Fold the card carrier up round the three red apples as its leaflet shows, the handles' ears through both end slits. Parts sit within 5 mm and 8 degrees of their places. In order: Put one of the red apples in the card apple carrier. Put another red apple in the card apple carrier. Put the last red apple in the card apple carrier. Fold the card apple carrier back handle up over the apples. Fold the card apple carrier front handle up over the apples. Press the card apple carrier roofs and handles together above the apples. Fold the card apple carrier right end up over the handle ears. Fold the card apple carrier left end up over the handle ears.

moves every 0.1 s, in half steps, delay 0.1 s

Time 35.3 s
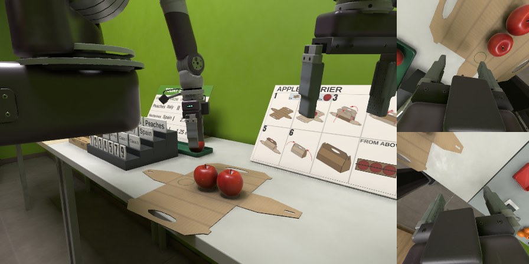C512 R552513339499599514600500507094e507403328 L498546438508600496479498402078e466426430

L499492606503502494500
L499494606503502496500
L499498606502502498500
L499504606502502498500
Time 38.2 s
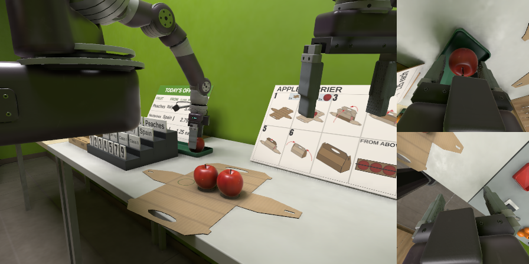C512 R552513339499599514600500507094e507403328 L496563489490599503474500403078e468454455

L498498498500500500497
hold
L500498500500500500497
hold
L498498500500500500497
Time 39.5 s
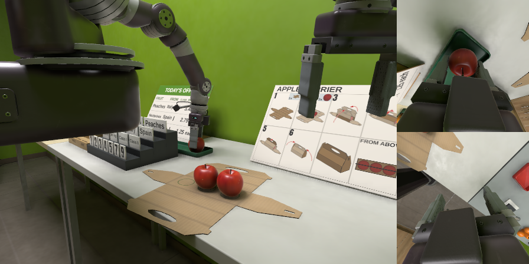C512 R552513339499599514600500507094e507403328 L496563489490599503474500403064e468454455

hold
L498500500500500500497
hold
hold
R495504513502496500460 L495484485
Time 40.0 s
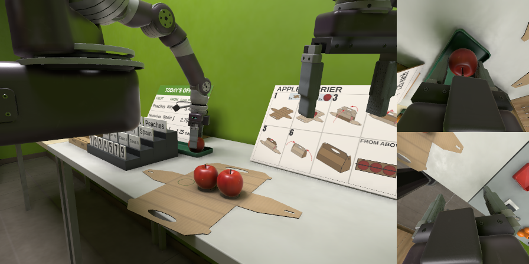C512 R552513339499599514600500507094e507403328 L496563489490599503474500403064e469454455

R494514531504492501460 L492468468
R490524551506488501460 L491450448
R487532571508482501471 L489440429
R485538579510480502500 L487444416
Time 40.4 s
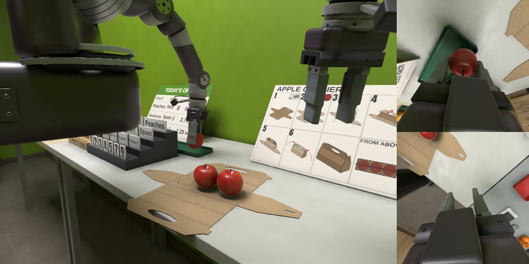C512 R551517349497598517599501514030e510405331 L495555480490599503474501403064e468445451

R485538581512480502500 L487458408
R485538581512478500500 L488472402
R485538583512478500500 L486484400
R487536583512480502500 L485498397
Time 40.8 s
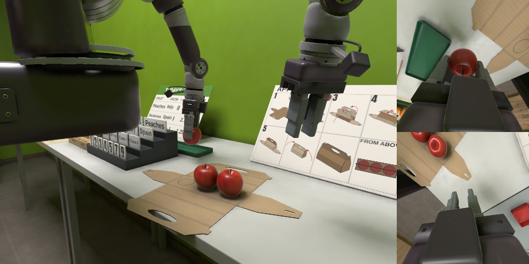C512 R547527369491597524595501532025e516414342 L492547457490599504474501403064e467430436

R487536583512480502500 L487508398
R487538583512480502500 L486518400
R485538583512480500500 L486524400
R485536581512480500500 L486528402
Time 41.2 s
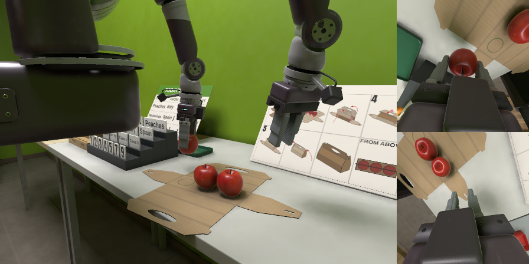C512 R545536388485594529588500547025e520424353 L489551435490599504474501403064e471429423

R487536581512480502500 L485530406
R487536583512480502500 L488526424
R487536583512480500500 L491518448
R485536583512478500500 L493508472
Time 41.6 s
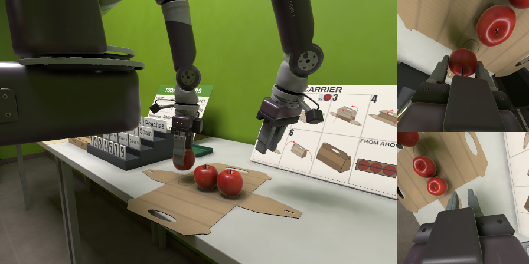C512 R542545406478592533580498560025e522435364 L487557419490599504474501403064e474433413

R485538583512480500500
R487538583512480502500
R487536583512480502500 L498500500498500500500
R487536581512480500500
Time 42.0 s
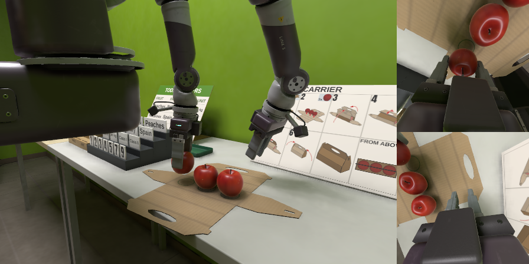C512 R539554424470589535569494572025e522450374 L487557418490599503474500403064e474433413

R488534577510480500500
R489528561510486500500
R492518541508490501500
R496508522
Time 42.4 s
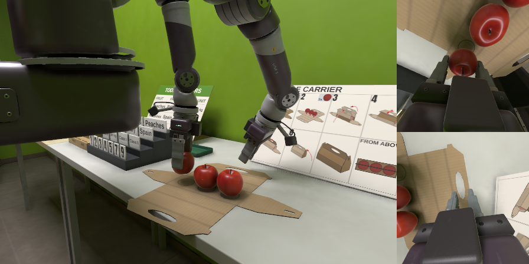C512 R537560438465586536560491580025e521464380 L487558418490599503474500403064e474433413

R499502508
hold
R500496500
hold
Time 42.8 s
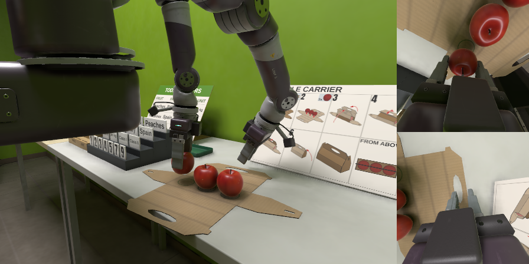C512 R537561439465586537559490580025e521465381 L487558418490599503474500403064e474433413

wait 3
L500496498
L501496496
hold
hold
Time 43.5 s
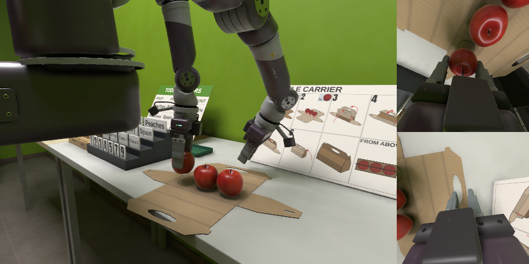C512 R537561439465586537560490580025e521465381 L487557418490599503474500403064e474433413

hold
L501506496
L506514491
L508518489
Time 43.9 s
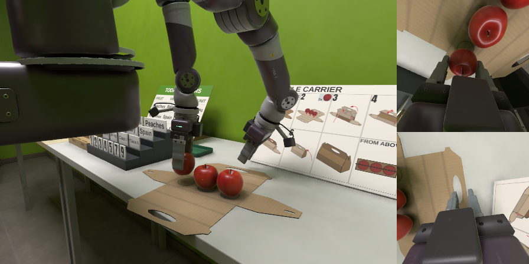C512 R537561439465586537560490580025e521465381 L488559417490599503474500403064e475435412

L506520491
L503516494
L500510498
hold
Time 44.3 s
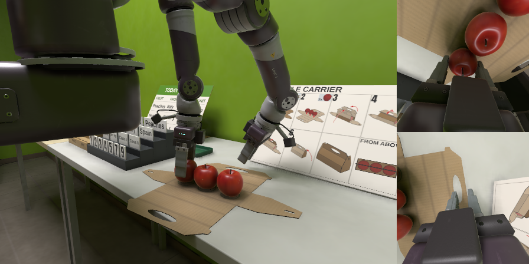C512 R537561439465586537560490580025e521465381 L489563416490599503474500403064e477438411

L498500500500500500520
hold
hold
hold
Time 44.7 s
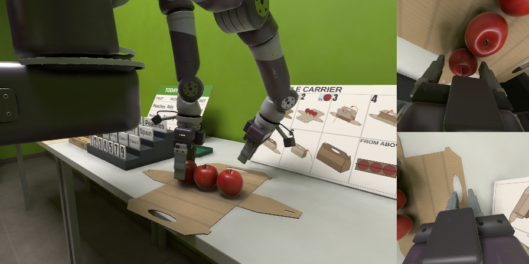C512 R537561439465586537560490580025e521465381 L489563416490599503474500403084e477439411

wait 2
L498480498
L498462500
L499446504
L503438515500504500500
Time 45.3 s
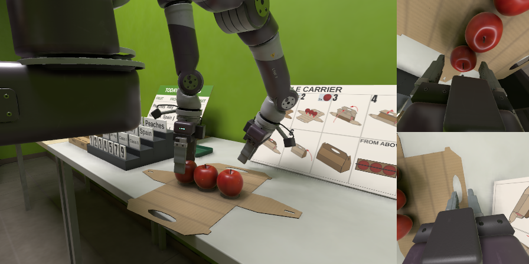C512 R537561439465586537560490580025e521465381 L489556416490599503474500403084e474432411

L511456539500510498500
L521482563498516498460
L524504576498520498460
L525518582499522496460
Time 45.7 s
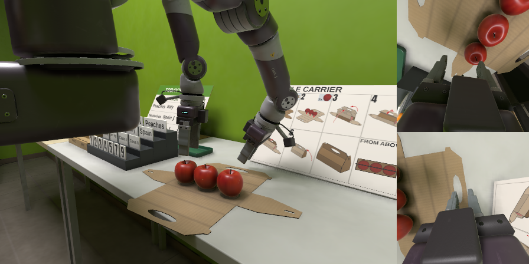C512 R537561439465586537560490580025e521465381 L494551428492600502464499407044e472429419

L525528582499522496485
L526532580501522496500
L526536578501522494500
L525538574501522494500
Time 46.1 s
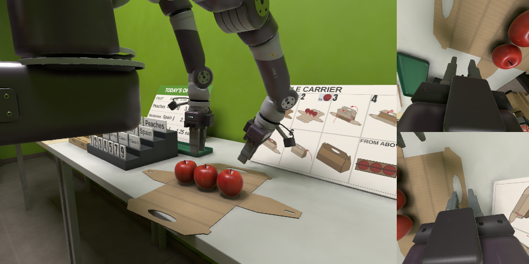C512 R537561439465586537560490580025e521465381 L500558446496600501449499414029e474438432

L520530559501518496500
L515520539500512498500
L507510518
L501502504502502498500
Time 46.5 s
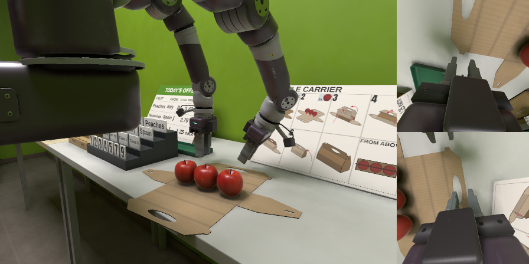C512 R537561439465586537560490580025e521465381 L503563456497600501441499420029e475444438

L500498500
hold
hold
hold
R501498496 L502498498 B500500501
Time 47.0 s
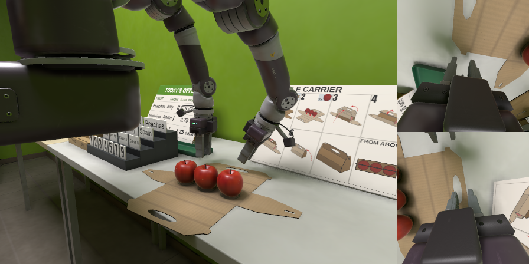C512 R537561439465586537560490580025e521465381 L503563456498600502440500420029e475444438

R505498495 L507498497 B499499504
R507498493500502500500 L509498498500502500500 B498498506
R510498492500504498500 L511498496500504500500 B497497508
R514496490502506498500 L515498495500506500500 B496497511
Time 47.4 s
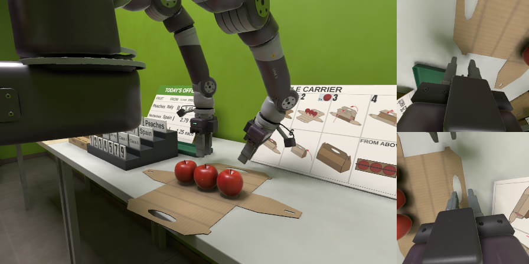C512 R537561439465586537559490580025e521465381 L504563456498600502440500420029e475445437

R516498489500506500500 L520498493500506500500 B496496514
R519498487500506500500 L523498494500506498500 B496496515
R523498488500506500500 L527500495500506498500 B495495517
R523498486500508500500 L527498495500506500500 B494495519
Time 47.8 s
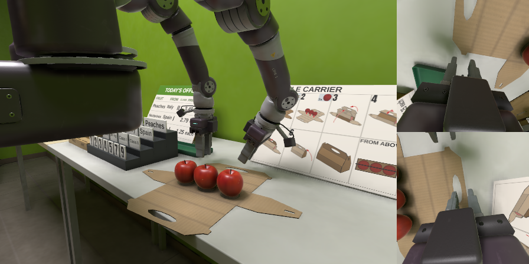C512 R537561439465586537559490580025e521465380 L503564456498600502440500420029e472447435

R525498484500508500500 L530496493500508500500 B493494520
R526498482500508500500 L532498492500508500500 B493494521
R528498483500508500500 L534498492500508500500 B493494522
R530498483500508500500 L534498494500510498500 B493493522
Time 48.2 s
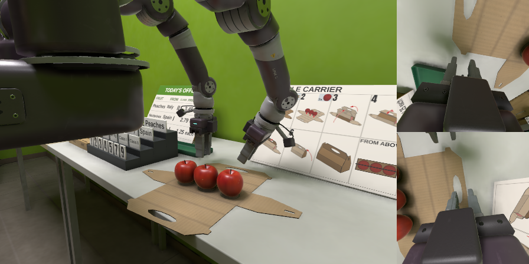C512 R537561439465586537559490580025e522465380 L503563456498600501441500419029e469450432

R529498485500510500500 L534498494500510498500 B493493522
R530498483500510498500 L536496492500508500500 B494494523
R528498483500508498500 L534498494500508500500 B494494523
R525498484500508500500 L531500496500508498500 B493493522
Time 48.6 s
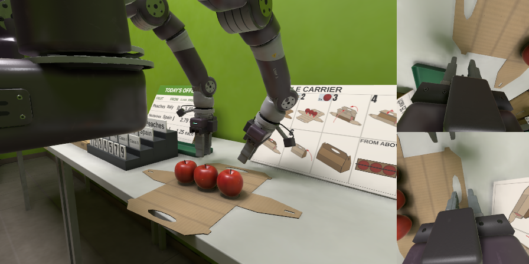C512 R537561440465586537559489580025e522465379 L503563457498600501441500419029e466454429

R525498484500508500500 L530498493500508498500 B493494520
R523498484500508500500 L530496493502508498500 B494494519
R523498486500508500500 L527498495500508500500 B494495518
R521498488500506500500 L525498497500506500500 B495495517
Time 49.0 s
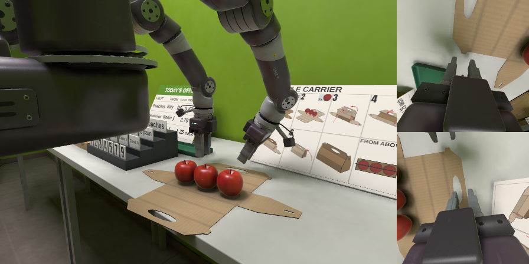C512 R537561439465586537559489580025e523465379 L503563456498600502441500420029e463457426

R516498491500506500500 L519500495500506500500 B496496515
R514498490 L519498495 B496496513
R512500492500504500500 L515498497500504498500 B496497510
R509498494 L509498498 B497498508
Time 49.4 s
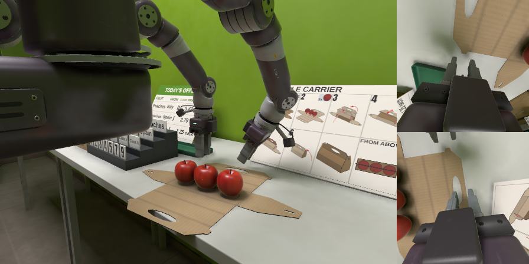C512 R537561440465586537559490580025e523465379 L503564456498600501441500419029e462460424

R505498495500502498500 L505498497500502500500 B499499506
L502498498 B499499503
hold
hold
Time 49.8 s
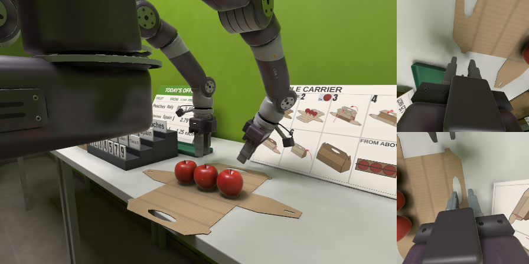C512 R537561440465586537559489580025e523465379 L503564456498600501441500419029e461461423

hold
hold
R498506502 L500516498
R495514503 L503532496500502500500
R493520505 L501528496
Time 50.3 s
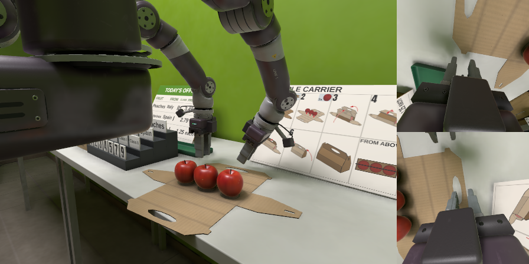C512 R536562440465586537559489580025e523467379 L503566456498600501441500419029e462465423

R493520507500502500500 L500518498
R493514505 L498510500
R493510503 L498504500
L498504500
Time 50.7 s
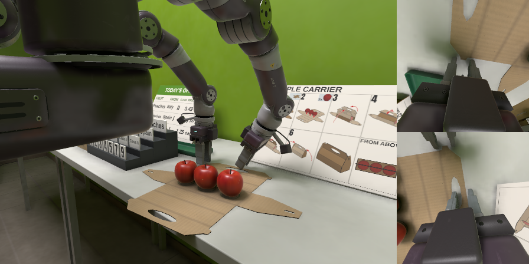C512 R536566442465586537559490580025e522471380 L503570456498600501440500420029e462468423

R496500499 L496504497500500500495
L496502497
L498502500500500500495
L498502500500500500495
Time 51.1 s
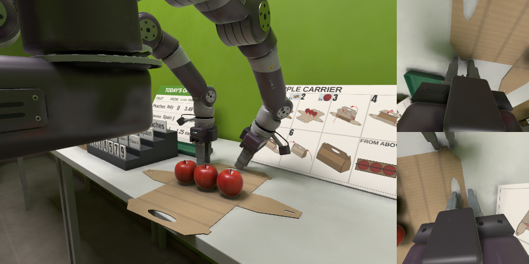C512 R535567442465586537560489580025e522471380 L503571456497600501440499420023e462468424

L498502500500500498495
L498502500500500500495
L498502500502500500495
L498502500502500500495
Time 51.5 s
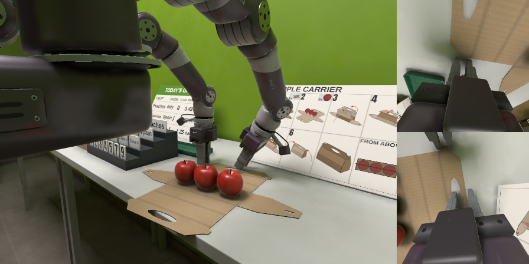C512 R535567442465586537560489580025e522471380 L503571456498600501440499420015e462468424

hold
L498502500500500500495
hold
L498500500502498498500
L498496500505498495500
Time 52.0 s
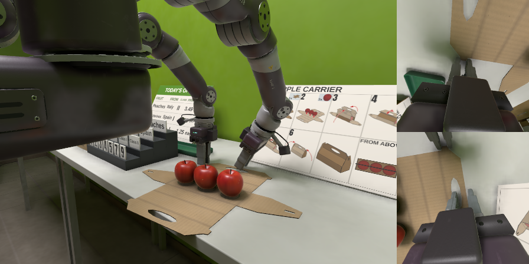C512 R535567442465586537560489580025e522471380 L503571456498600501440500420015e462468423

L498488500509500494500
L498482500511500494500
L498480498512500492500
L497480495510500492500
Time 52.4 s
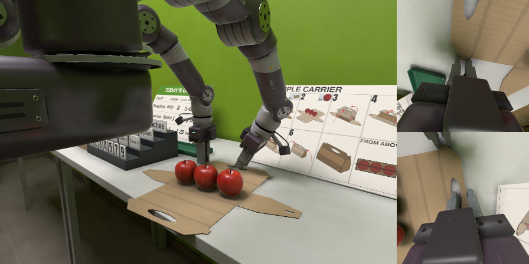C512 R535567442465586537560489580025e522471380 L503569456502600508441507420014e462463422

L497482495507500493505
L496488497505500497500
L498494498
hold
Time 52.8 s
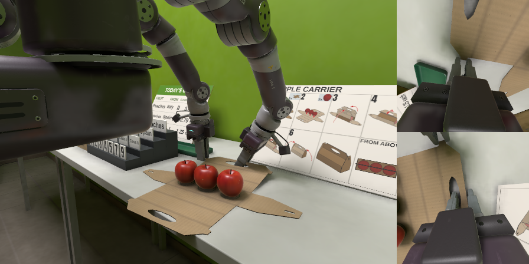C512 R535567442465586537560489580025e522471380 L503566456507599514441515421014e461457420

hold
hold
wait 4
R496496499 L496496499
hold
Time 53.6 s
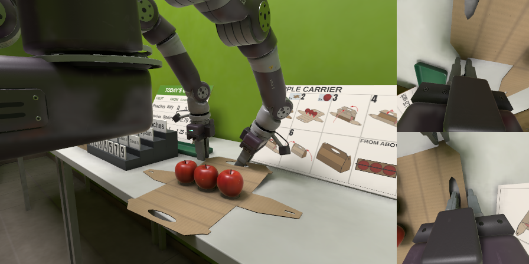C512 R535567442465586537560489580025e522471380 L503566456507599514441515421013e461457420

hold
hold
R498498498500500500497 L498498500500500498508
hold
R498498500500500500497
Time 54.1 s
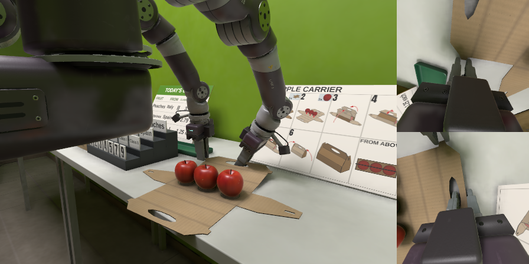C512 R535567442465586537560489580022e522471380 L503566456507599514441516421013e461457421

hold
R498498498500500500497
hold
R498498498500500498497
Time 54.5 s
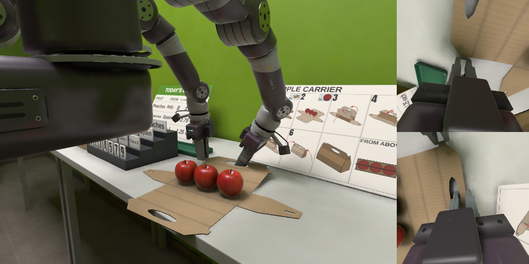C512 R535567442465586537560490580016e522471380 L503566456507599514441516421013e461457421

hold
L498496498500500500512
hold
hold
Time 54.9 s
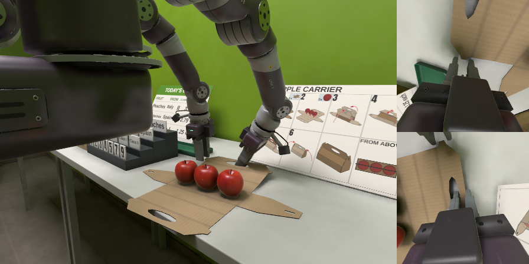C512 R535567442466586538560489579015e522471380 L503566456507599514441516421025e461457421

hold
L489492504496500499500
L477480512488502498500
L471476503484502497500
R496496499 L467484480488502498500
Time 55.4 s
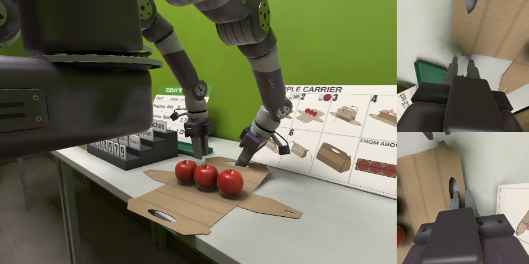C512 R535567442466586538560489579015e522471380 L500563457509599508441512420025e458453424

L458492451490500498500
L444492429488500498500
L434490416486502499500
L431490412486502499500
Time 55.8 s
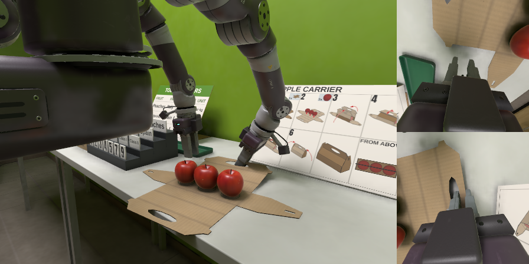C512 R535567442466586538560489579015e522471380 L490561445510599500441506420025e453444421

L435492411484500497500
L440496407483500495500
L445502404481500492500
L447504401479500490500
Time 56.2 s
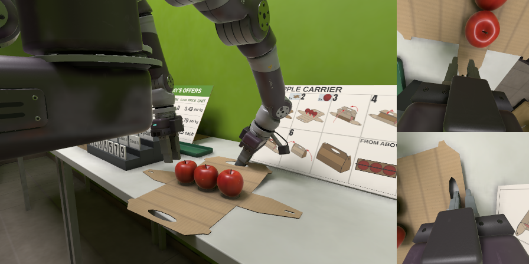C512 R535567442466586538560489579015e522471380 L478560428513599491441500420025e449439416

L454506398480500488500
L464508398480500488500
L481510395480500488500
L500510390482498488500e492520454
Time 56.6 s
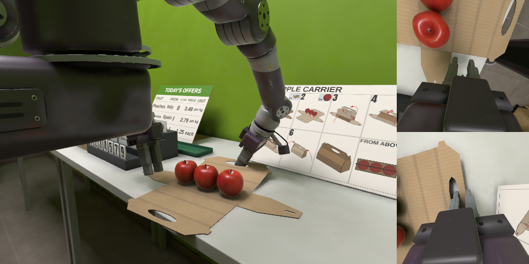C512 R535567442466586538560489579015e522471380 L468562403522594475441493420025e437442404

L511510386482498488500e510520457
L515512387482500488500
L514510403484500489500e518522461
L510504427487498492500e523516474
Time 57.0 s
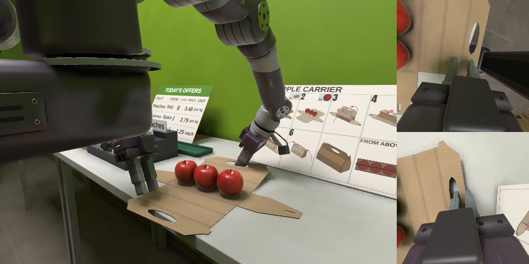C512 R535567442466586538560489579015e522471380 L470565380529589465441488420025e440446393

L506502454491500494500e517512485
L502502478e511508496
L501500492e508504501
Le504502503
